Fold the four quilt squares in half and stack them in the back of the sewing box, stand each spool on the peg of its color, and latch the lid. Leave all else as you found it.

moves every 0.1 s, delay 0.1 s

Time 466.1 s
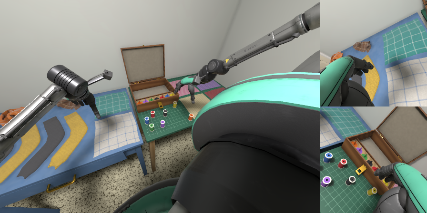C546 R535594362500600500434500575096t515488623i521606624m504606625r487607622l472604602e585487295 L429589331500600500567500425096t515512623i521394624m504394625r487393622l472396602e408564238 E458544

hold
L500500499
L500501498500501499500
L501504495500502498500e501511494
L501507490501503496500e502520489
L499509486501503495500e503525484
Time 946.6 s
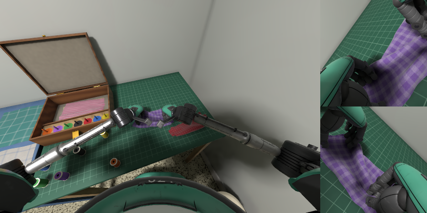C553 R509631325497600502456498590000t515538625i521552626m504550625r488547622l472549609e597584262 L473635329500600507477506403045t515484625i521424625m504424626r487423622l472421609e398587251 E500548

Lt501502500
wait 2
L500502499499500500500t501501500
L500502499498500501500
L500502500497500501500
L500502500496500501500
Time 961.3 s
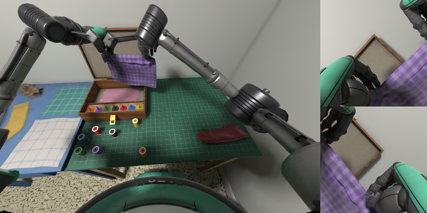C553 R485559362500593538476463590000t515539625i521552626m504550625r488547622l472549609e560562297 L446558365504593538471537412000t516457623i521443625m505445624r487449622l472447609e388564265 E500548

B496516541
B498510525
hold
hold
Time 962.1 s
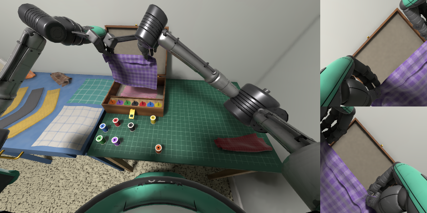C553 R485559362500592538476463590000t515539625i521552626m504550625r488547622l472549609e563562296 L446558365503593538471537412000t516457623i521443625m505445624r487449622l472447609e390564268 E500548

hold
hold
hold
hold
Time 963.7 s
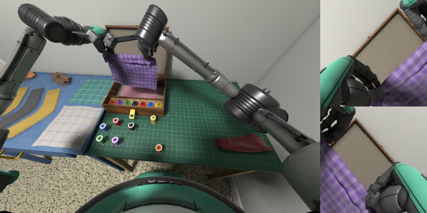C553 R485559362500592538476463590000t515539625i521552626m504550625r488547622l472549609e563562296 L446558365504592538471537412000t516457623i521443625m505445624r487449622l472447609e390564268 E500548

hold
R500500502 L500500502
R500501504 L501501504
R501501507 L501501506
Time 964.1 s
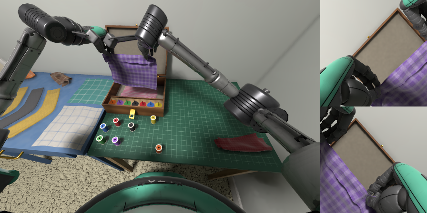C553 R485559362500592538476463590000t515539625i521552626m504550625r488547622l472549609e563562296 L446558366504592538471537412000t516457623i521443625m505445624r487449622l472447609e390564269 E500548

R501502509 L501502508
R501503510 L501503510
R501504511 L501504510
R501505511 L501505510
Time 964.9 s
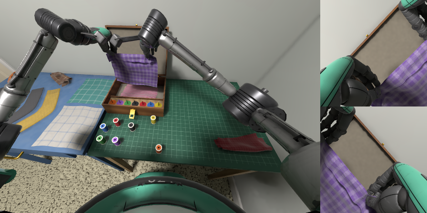C553 R486562371500593538476463590000t515539625i521552626m504550625r488547622l472549609e562562296 L447562373504593537471537412000t516457623i521443625m505445624r487449622l472447609e394566272 E500548

R501507504500501500500 L501507504
R500507503 L500507503
R500507502 L500508502
R500509501 L500509501500501500500
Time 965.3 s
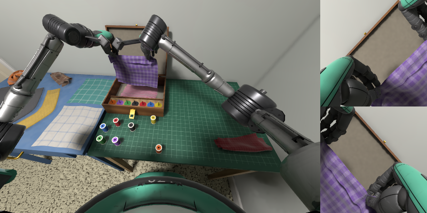C553 R486566373501593538477463590000t515539625i521552626m504550625r488547622l472549609e561563295 L447565375503593537471537412000t516457623i521443625m505445624r487449622l472447609e395567272 E500548

R501510501 L500510501
R501511501 L500511501
R500511501 L500511501
R500511501 L500511501
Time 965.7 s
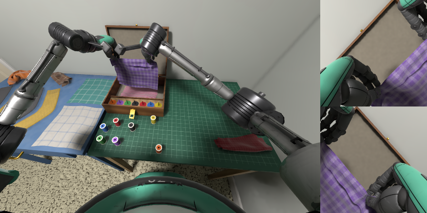C553 R486570373501593538477463590000t515539625i521552626m504550625r488547622l472549609e562565294 L447570376504593537470537412000t516457623i521443625m505445624r487449622l472447609e395568271 E500548

R500512501 L500511501
R500512500 L500511500
R500510500 L500510500
R500509498 L500510499
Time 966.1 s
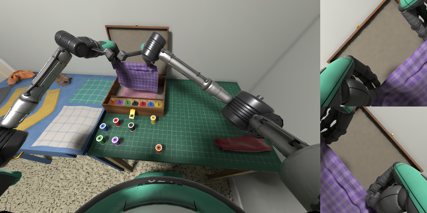C553 R486576373500593538477463590000t515539625i521552626m504550625r488547622l472549609e562567293 L447575376504593537470537412000t516457623i521443625m505445624r487449622l472447609e395570270 E500548

R500509497 L500510497
R500509495 L500509495
R500509494e505502498 L499508494
R500508494 L499508493
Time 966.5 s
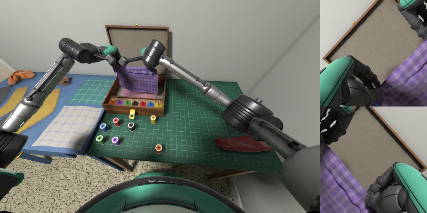C553 R486580372500593538477463590000t515539625i521552626m504550625r488547622l472549609e563569292 L447579374504593537470537412000t516457623i521443625m505445624r487449622l472447609e394572267 E500548

R500506494 L500506494
R500505495499500500500 L500505495
R500503497 L500503497
R500501498
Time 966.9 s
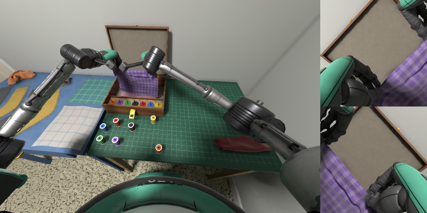C553 R486583370501593537477464590000t515539625i521552626m504550625r488547622l472549609e564570291 L447582372504593537470537412000t516457623i521443625m505445624r487449622l472447609e393572265 E500548

hold
R500500500
hold
hold
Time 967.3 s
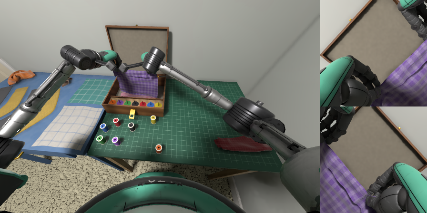C553 R486583370501593537477464590000t515539625i521552626m504550625r488547622l472549609e564571291 L447582372504593537470537412000t516457623i521443625m505445624r487449622l472447609e393572265 E500548

hold
L499499499
R500499500
hold
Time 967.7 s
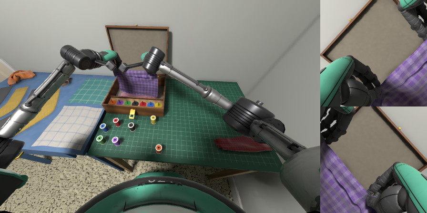C553 R486583370501593537477464590000t515539625i521552626m504550625r488547622l472549609e564571291 L447582372504593537470537412000t516457623i521443625m505445624r487449622l472447609e393572265 E500548

L499500500
hold
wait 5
R500500499 L500500498
R500501498 L500501496
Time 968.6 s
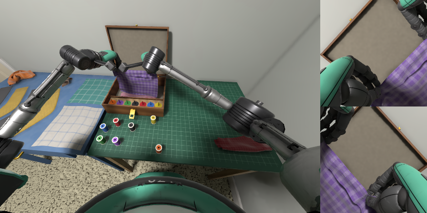C553 R485583370500593537477464590000t515539625i521552626m504550625r488547622l472549609e564570291 L447582372504593537470537412000t516457623i521443625m505445624r487449622l472447609e393572264 E500548

R500502496 L499503495
R499503496 L499504494
R499504497 L500505493
R500505497 L500506494
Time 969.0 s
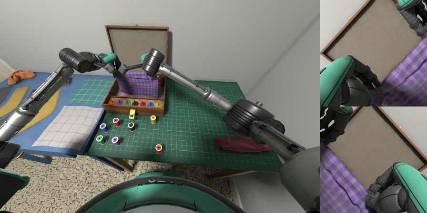C553 R485584368501593537477464590000t515539625i521552626m504550625r488547622l472549609e564571291 L446584369504593537470537412000t516457623i521443625m505445624r487449622l472447609e391573262 E500548

R500505498 L499506496499499499500
R500505499 L499506498
R500506500 L500507500500500500500
R500507501 L500508502
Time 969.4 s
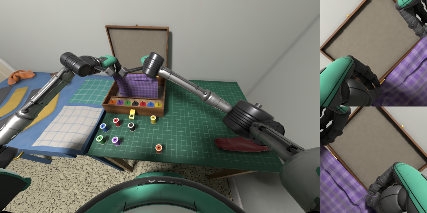C553 R485587368501593537477464590000t515539625i521552626m504550625r488547622l472549609e565573290 L446587368504593537471536412000t516457623i521443625m505445624r487449622l472447609e391573261 E500548

R500507503 L500508503
R500507504 L500508504
R501507504 L501508505
R501506504 L501507505
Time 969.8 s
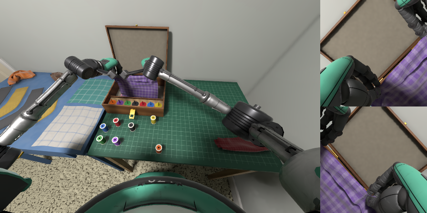C553 R485590369501593537477464590000t515539625i521552626m504550625r488547622l472549609e564573290 L446590370504593537471536412000t516457623i521443625m505445624r487449622l472447609e392574261 E500548

R500505504 L500505505
R500505504 L500505505
R501505504 L500505506
R501505505 L500505506
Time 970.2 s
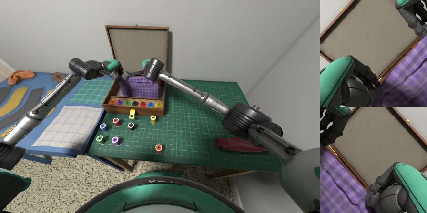C553 R485592371501593537477464590000t515539625i521552626m504550625r488547622l472549609e564574289 L446593372504593537471536412000t516457623i521443625m505445624r487449622l472447609e394576262 E500548

R500505505 L500505506
R501505506 L500505507
R501505506 L500504507
R501504506 L500504507
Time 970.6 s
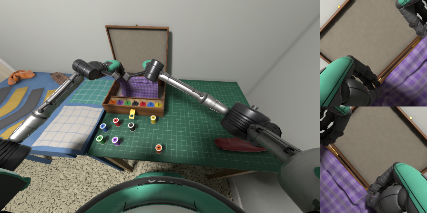C553 R485595374501593537477464590000t515539625i521552626m504550625r488547622l472549609e563574289 L447595375504593537471536412000t516457623i521443625m505445624r487449622l472447609e395576264 E500548

R500504505 L501504507
R500503505 L500503507
R500502504 L500501505
R500501502 L500501503
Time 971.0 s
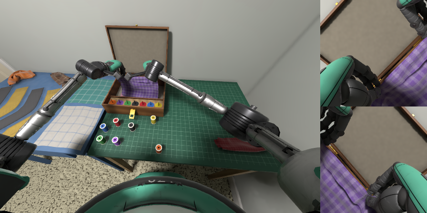C553 R485596376501593537477464590000t515539625i521552626m504550625r488547622l472549609e562574290 L447597378504593537471536412000t516457623i521443625m505445624r487449622l472447609e397577266 E500548

R501500501
hold
L500499500
hold
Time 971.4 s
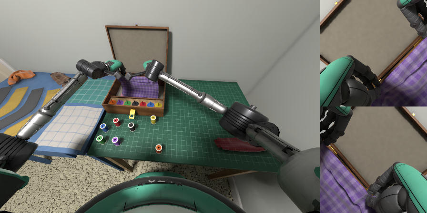C553 R486597376501593537477464590000t515539625i521552626m504550625r488547622l472549609e562574290 L447597379504593537471537412000t516457623i521443625m505445624r487449622l472447609e397577266 E500548

hold
L500500500
hold
hold
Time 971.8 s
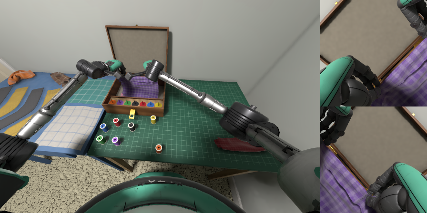C553 R486597376501593537477464590000t515539625i521552626m504550625r488547622l472549609e562574290 L447597379504593537471537412000t516457623i521443625m505445624r487449622l472447609e398577266 E500548

hold
hold
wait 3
R500501501501499500500 L500501501
R500502502 L500502502
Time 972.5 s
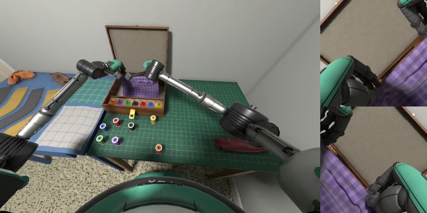C553 R486597377500593538476463590000t515539625i521552626m504550625r488547622l472549609e562574290 L447597379504593537471537412000t516457623i521443625m505445624r487449622l472447609e398577266 E500548

R500503504 L500503504
R500504505 L500503506
R500505506 L500504507
R501506507 L500505508501500500500
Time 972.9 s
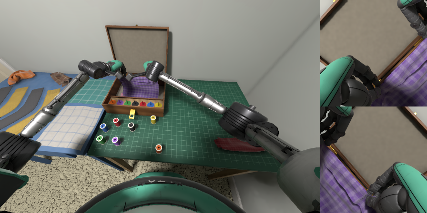C553 R486599379500593538476463590000t515539625i521552626m504550625r488547622l472549609e561574290 L447599381504593537470536412000t516457623i521443625m505445624r487449622l472447609e399577268 E500548

R501506507 L501506508
R501506507501500500500 L500506508
R501506507 L500506508
R501507508 L501506508501500500500
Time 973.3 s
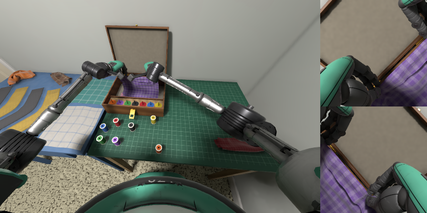C553 R486602382500592539476463590000t515539625i521552626m504550625r488547622l472549609e560574290 L447602385504593537470537412000t516457623i521443625m505445624r487449622l472447609e402578270 E500548

R500507508 L500506508
R500506507501500500500 L500506508
R501506507 L501506507
R501506507 L500507507
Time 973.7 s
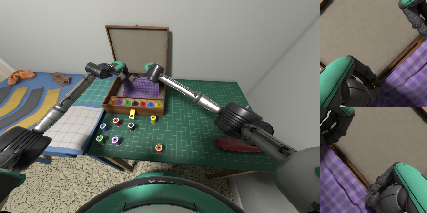C553 R486605385500592539476462589000t515539625i521552626m504550625r488547622l472549609e558574290 L448605389504592538470538412000t516457623i521443625m505445624r487449622l472447609e404578272 E500548

R501506507501500501500 L500506508501500500500
R501507507 L501506508
R501507507501500500500 L500507507501500500500
R500506507 L500507507
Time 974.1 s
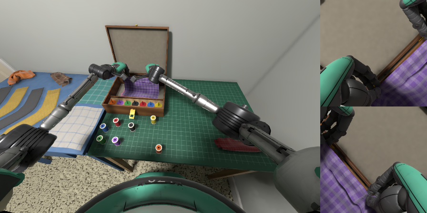C553 R486608389500592540476461589000t515539625i521552626m504550625r488547622l472549609e556574290 L448608392504592539470539413000t516457623i521443625m505445624r487449622l472447609e407578274 E500548

R500507507 L500506507501500500500
R500507507501500500500 L500506507
R501506507 L500507507501499500500
R501506507501500500500 L501507507
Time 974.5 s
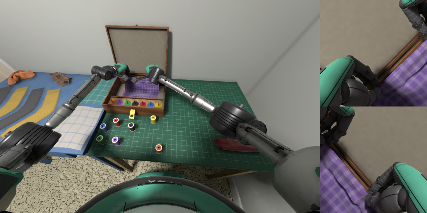C553 R486611392500591541476460589000t515539625i521552626m504550625r488547622l472549609e554573290 L448610395504592540470539413000t516457623i521443625m505445624r487449622l472447609e408578275 E500548

R501507507 L501506507501500500500
R501507507501500500500 L500506507
R501506507 L500507506501500500500
R500505505501500500500 L500506505
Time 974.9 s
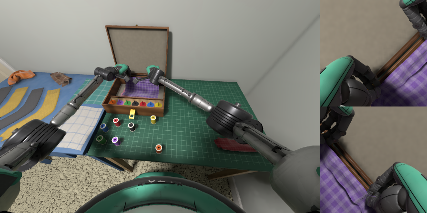C553 R487614395500591542476459588000t515539625i521552626m504550625r488547622l472549609e550572291 L448614398504591541471540413000t516457623i521443625m505445624r487449622l472447609e412578277 E500548

R500504504 L500503504501500500500
R501503503 L500502503
hold
hold
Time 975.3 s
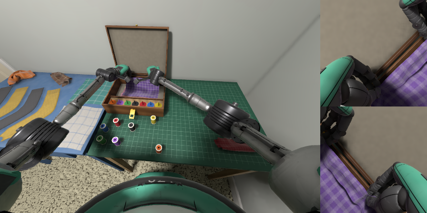C553 R487615397500590543476459588000t515539625i521552626m504550625r488547622l472549609e549572291 L448615400504591542471541414000t516457623i521443625m505445624r487449622l472447609e413578278 E500548

hold
R500501499 L499501499
R500503498 L499502499
R500504497499500500500e502499501 L500503498
R500505496 L500504497499500500500
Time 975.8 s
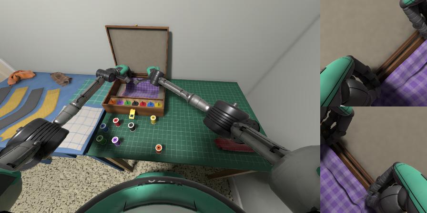C553 R487616396500591542476459588000t515539625i521552626m504550625r488547622l472549609e549572291 L448616399504591542471541414000t516457623i521443625m505445624r487449622l472447609e413579278 E500548

R500505495499500499500 L500505496498500500500
R500506494498501500500 L499505496
R500506494498501500500 L499505495498500501500
R500505493498500500500 L499504495
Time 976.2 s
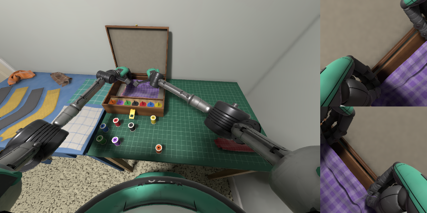C553 R486619394500592540477461589000t515539625i521552626m504550625r488547622l472549609e550573290 L448619398504592539470539413000t516457623i521443625m505445624r487449622l472447609e413579277 E500548

R500504493497500500500 L500504494498500500500
R500503493497500500500 L500503494497500500500
R499502493496500500500 L499502494496500500500
R500502493494500500500 L499502493495500500500
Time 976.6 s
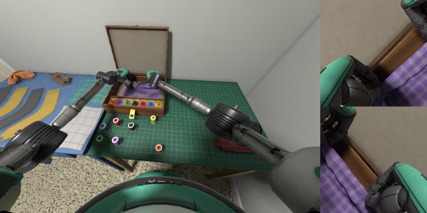C553 R486621391500593537476465590000t515539625i521552626m504550625r488547622l472549609e550574290 L448620395504593536470536411000t516457623i521443625m505445624r487449622l472447609e412580276 E500548

R500502493494500500500 L499502492494500501500
R500502492494500500500 L500501492493500501500
R500501491494500500500 L500501492493500500500
R500501492493500501500 L499501491494500500500
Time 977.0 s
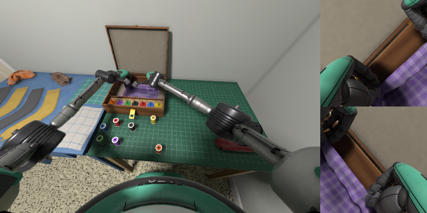C553 R486622387500596527477474594000t515539625i521552626m504550625r488547622l472549609e551574290 L448621391503596526470526408000t516457623i521443625m505445624r487449622l472447609e411579276 E500548

R500501492493500501500 L499501491494501500500
R500501492493500500500 L500501492493501500500
R500501493493500500500 L500500493492500501500
R500500493493500500500 L500500493492500501500e497493504
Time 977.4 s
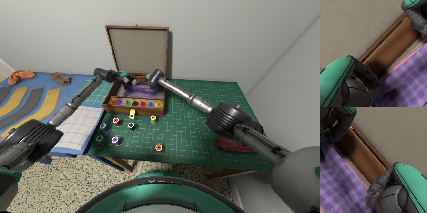C553 R486623383499599517477484596000t515539625i521552626m504550625r488547622l472549609e551574290 L447622387503599516470516406000t516457623i521443625m505445624r487449622l472447609e410577277 E500548

R500500492492500500500 L499500492493500500500
R499500492492500500500 L499500492493500500500
R499499493493500501500 L500500493493500500500
R500500494494499501500 L500500494494500500500
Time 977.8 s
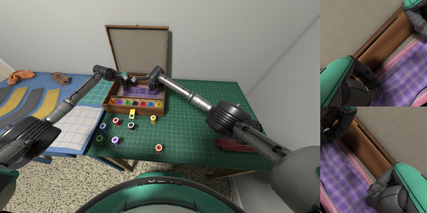C553 R486623379499600505477494597000t515539625i521552626m504550625r488547622l472549609e551573291 L447622384502600506470506405000t516457623i521443625m505445624r487449622l472447609e409575278 E500548

R500500496496500500500 L500500496495500500500
R500500497497500500500 L500499497497500501500
L500499498498500501500
L500500499499500500500
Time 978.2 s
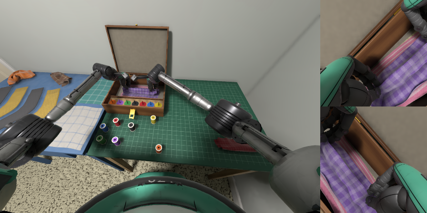C553 R485623378498600501477499597000t515539625i521552626m504550625r488547622l472549609e550572291 L447622382501600500470501405000t516457623i521443625m505445624r487449622l472447609e409574279 E500548

L500500500
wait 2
R500498500 L500498501501500500500
R501496501502500500500 L500496501502500500500
R501494502503500500500 L500495502503500500500
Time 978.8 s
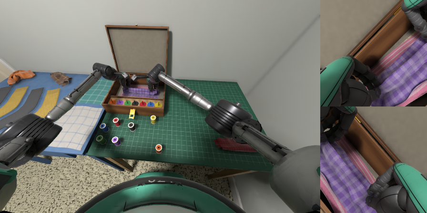C553 R485622378498600501477499597000t515539625i521552626m504550625r488547622l472549609e551572291 L447622382502600501470501405000t516457623i521443625m505445624r487449622l472447609e409574279 E500548

R501494502504500499500 L500494503504500500500
R500492504505500499500 L500492505505500499500
R500492505505500500500e505497502 L500492505506500499500
R501492506505500500500 L500493505506500500500
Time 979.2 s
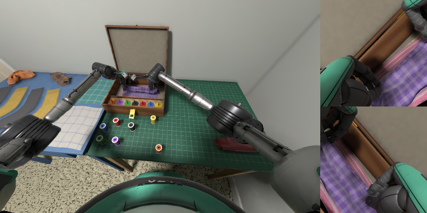C553 R486619380499600508477492597000t515539625i521552626m504550625r488547622l472549609e552572291 L447619384502600507470508405000t516457623i521443625m505445624r487449622l472447609e408575278 E500548

R502492506506500500500 L500493506506500500500
R501492506506500500500 L500493506506500500500
R501492506506500500500 L500493506505500500500
R500492506506500499500 L499493507506500499500
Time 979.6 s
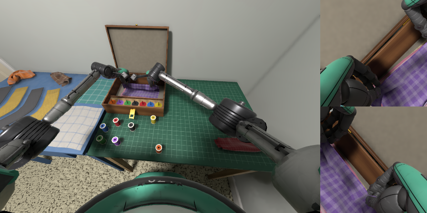C553 R486616383499599516477484596000t515539625i521552626m504550625r488547622l472549609e553571291 L447616387503599516470516406000t516457623i521443625m505445624r487449622l472447609e408575278 E500548

R501493507506500499500 L500493507507500499500
R501493508507500500500 L500494507507500500500
R501493508507500500500 L500494508507500500500
R501495507506500500500 L501495508506500500500
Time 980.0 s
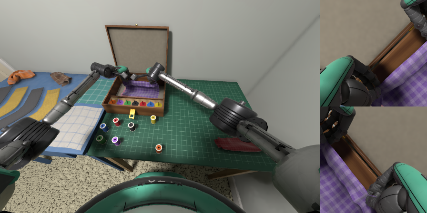C553 R486613386499597526476475594000t515539625i521552626m504550625r488547622l472549609e554571291 L447613391503597526470526408000t516457623i521443625m505445624r487449622l472447609e408576277 E500548

R501496508506500499500 L500496508506500500500
R501498508506500499500 L500498508506500500500
R501499507505500500500 L500500507505500499500
R501502507504500500500 L500502507504499499500
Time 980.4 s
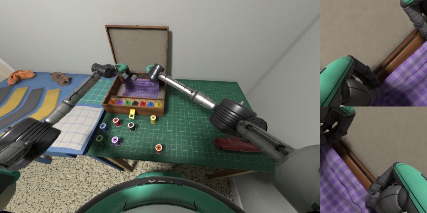C553 R486611390500594534476467591000t515539625i521552626m504550625r488547622l472549609e553571291 L448612395504594534470534411000t516457623i521443625m505445624r487449622l472447609e409577277 E500548

R501503507503500500500 L500503507503499500500
R500504507502500500500 L500505507502500500500
R501506507502500500500 L500506507502500500500
R501508507503500500500 L500508506503500500500
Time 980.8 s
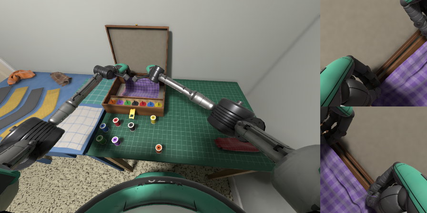C553 R486613393500593538476464590000t515539625i521552626m504550625r488547622l472549609e551571292 L448614398504593538471537412000t516457623i521443625m505445624r487449622l472447609e412577278 E500548

R501509507503500500500 L500509506503500500500
R500509505502500500500 L500510506502500500500
R501509504502500500500 L500509505502500500500
R501508504 L500507503502500500500
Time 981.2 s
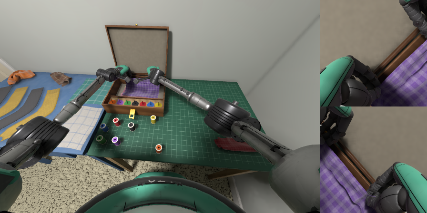C553 R487616396500591541476461589000t515539625i521552626m504550625r488547622l472549609e549571291 L448617401505591541471540413000t516457623i521443625m505445624r487449622l472447609e414578279 E500548

R500505503501500500500 L500505502
R500502501
hold
hold
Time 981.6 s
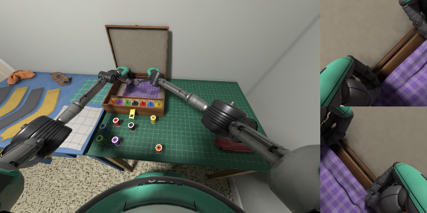C553 R487619397500591542476459588000t515539625i521552626m504550625r488547622l472549609e547571291 L448620402505591542471541414000t516457623i521443625m505445624r487449622l472447609e415578280 E500548

hold
R500500499499501500500 L499501500
R500501498498501500500 L499501499498500500500
R500502497497501500500 L500502498497501501500
R500502496496501500500 L500503497496501501500
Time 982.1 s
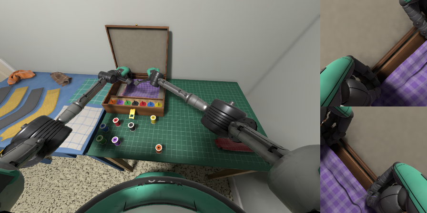C553 R487619397501592540477461589000t515539625i521552626m504550625r488547622l472549609e546571291 L448620401505591541470540413000t516457623i521443625m505445624r487449622l472447609e415577280 E500548

R500503495495501501500 L499504495495501501500
R500503494495501501500 L499504495494501501500
R500504494494501500500 L500503495494501501500
R500504494494501501500 L500503495494501501500
